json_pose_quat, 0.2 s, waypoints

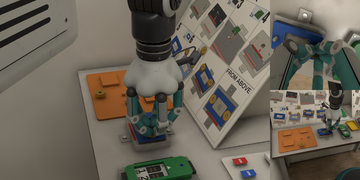R 449 -77 51, 0 0 -100, -100 0 0, 12, tips 0 -11 144, 12 -5 145, 11 9 145, -3 16 146, -13 -8 145. Camera -45 -233 427, 81 31 -50, 36 -93 -1
{"arm": {"position": [0.449, -0.077, 0.051], "rotation": [0.001, 0.708, -0.706, 0.002], "gripper": 0.012, "thumb": [0.000, -0.011, 0.144], "index": [0.012, -0.005, 0.145], "middle": [0.011, 0.009, 0.145], "ring": [-0.003, 0.016, 0.146], "little": [-0.013, -0.008, 0.145]}}

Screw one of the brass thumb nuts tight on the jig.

{"arm": {"position": [0.448, -0.076, 0.047], "rotation": [0.001, 0.709, -0.705, 0.002], "gripper": 0.000, "thumb": [0.000, -0.008, 0.141], "index": [0.003, 0.000, 0.138], "middle": [0.002, 0.003, 0.138], "ring": [0.002, 0.003, 0.138], "little": [-0.003, -0.001, 0.138]}}
